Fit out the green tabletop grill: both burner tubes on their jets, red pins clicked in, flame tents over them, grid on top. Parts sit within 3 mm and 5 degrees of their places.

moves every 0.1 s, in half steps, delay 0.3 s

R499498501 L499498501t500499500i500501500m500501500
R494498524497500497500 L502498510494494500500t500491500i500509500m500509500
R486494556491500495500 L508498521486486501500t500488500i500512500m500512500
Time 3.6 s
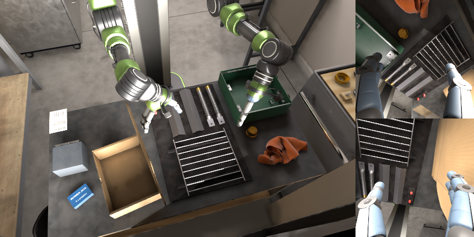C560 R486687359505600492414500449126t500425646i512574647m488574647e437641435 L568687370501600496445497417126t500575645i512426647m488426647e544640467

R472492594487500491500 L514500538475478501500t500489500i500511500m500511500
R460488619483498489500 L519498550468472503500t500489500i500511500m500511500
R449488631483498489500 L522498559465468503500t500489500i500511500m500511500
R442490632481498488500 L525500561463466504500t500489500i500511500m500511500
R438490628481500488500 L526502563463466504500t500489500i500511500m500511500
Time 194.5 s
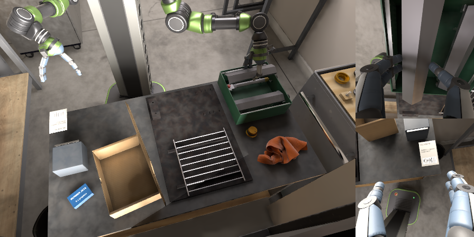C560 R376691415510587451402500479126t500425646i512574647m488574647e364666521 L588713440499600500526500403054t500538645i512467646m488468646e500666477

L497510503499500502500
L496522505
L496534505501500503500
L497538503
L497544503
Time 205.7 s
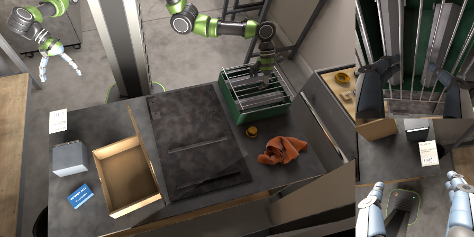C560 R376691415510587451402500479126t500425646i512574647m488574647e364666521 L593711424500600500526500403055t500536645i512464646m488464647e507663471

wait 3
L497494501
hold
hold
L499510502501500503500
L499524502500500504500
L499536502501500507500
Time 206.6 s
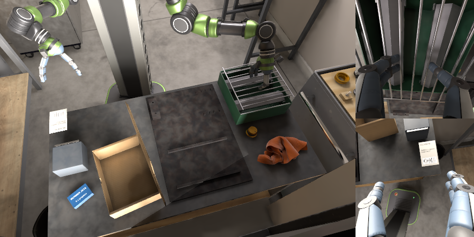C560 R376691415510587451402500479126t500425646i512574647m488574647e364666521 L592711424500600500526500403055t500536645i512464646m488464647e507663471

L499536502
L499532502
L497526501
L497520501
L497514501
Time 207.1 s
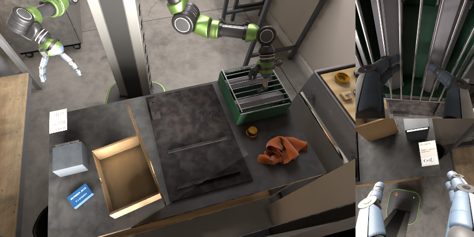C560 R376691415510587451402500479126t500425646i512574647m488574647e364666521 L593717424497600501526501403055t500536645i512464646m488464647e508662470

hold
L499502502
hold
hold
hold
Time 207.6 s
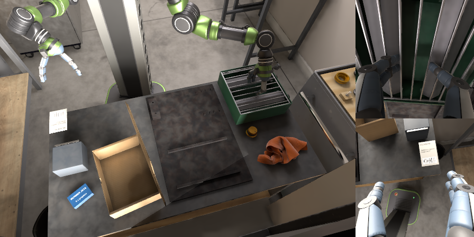C560 R376691415510587451402500479126t500425646i512574647m488574647e364666521 L593721424497600501526502403055t500536645i512464646m488464647e509662470

L497496503t500492499i500507500m500507499
Lt500497500i500502500m500502500
Lt500501500i500499500m500499500
Lt500502500i500498500m500498500
Lt500503500i500497500m500497500
Lt500504500i500496500m500496500
Lt500505500m500496500
hold
Lt500502500
hold
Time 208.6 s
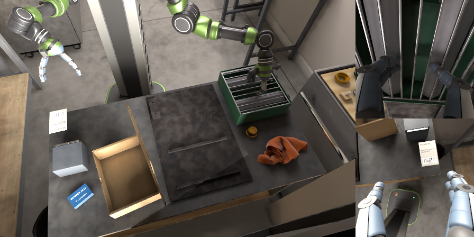C560 R376691415510587451402500479126t500425646i512574647m488574647e364666521 L593721424497600501526501403063t500540645i512460647m488460647e509662470

hold
L499496502
L499488502
L497462501
L496434500501500494500
L492426499505500483500
L486434498508500471500
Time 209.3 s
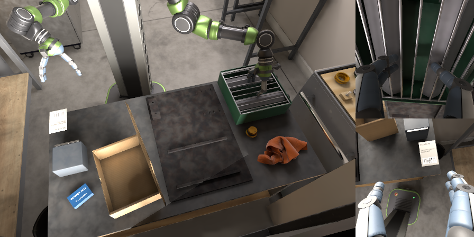C560 R376691415510587451402500479126t500425646i512574647m488574647e364666521 L593720424497600501526501403067t500543645i512459647m488458647e509662470

L482448497509500463500
L479458498511500459500
L480462496510500456500
L479464498513500455500
L481464498513500455500
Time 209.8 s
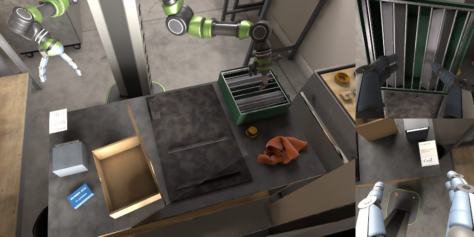C560 R376691415510587451402500479126t500425646i512574647m488574647e364666521 L591708423513599505526501404067t500543645i512459647m488458647e502665471

L481464498513502455500
L482464497510502456500
L482464497510502456500
L482464497510500456500
L482466497512500457500
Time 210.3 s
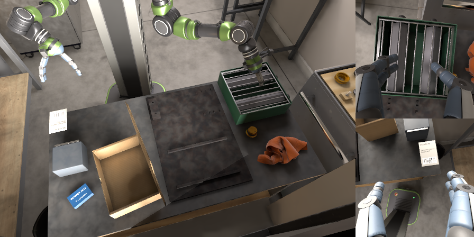C560 R376691415510587451402500479126t500425646i512574647m488574647e364666521 L588700423543589513526501403067t500543645i512459647m488458647e488669474

L484470497510500461500
L486474498507500468500
L491484501504500480500
L495490502
hold
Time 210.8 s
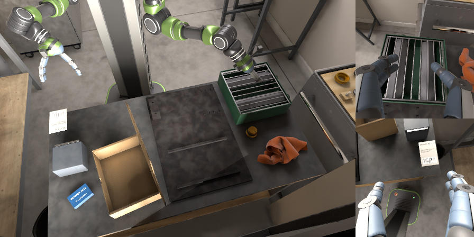C560 R376691415510587451402500479126t500425646i512574647m488574647e364666521 L585693422569570519526500403067t500543645i512459647m488458647e475671480

hold
hold
hold
hold
hold
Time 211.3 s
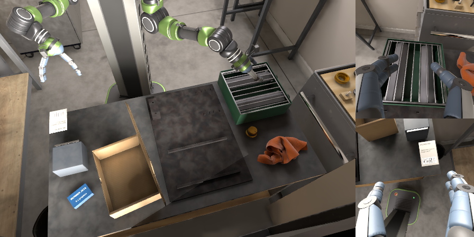C560 R376691415510587451402500479126t500425646i512574647m488574647e364666521 L585692422571567519526500403067t500543645i512459647m488458647e474671481

hold
hold
hold
hold
hold
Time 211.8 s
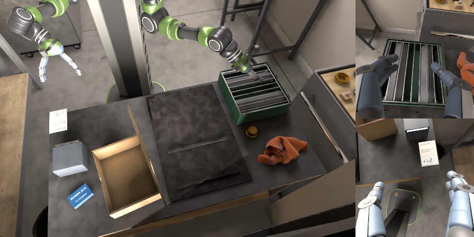C560 R376691415510587451402500479126t500425646i512574647m488574647e364666521 L585692422571567519526500403067t500543645i512459647m488458647e474671481

done
